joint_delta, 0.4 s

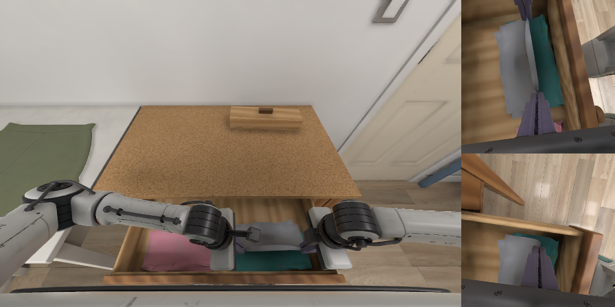R joints 58 64 -101 137 -130 75 -10, 245 -231 726, 0 0 -100, -100 0 0, 2. L joints 52 24 -95 123 47 -74 10, 243 -27 728, 0 -31 -95, -100 -1 0, 3. Torso joints 335. Base. Head 0 50. Camera 147 0 1299, 64 0 -77, 0 -100 0

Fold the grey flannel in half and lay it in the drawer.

R479499462502445480527498 L476496473499457509518497 E501500
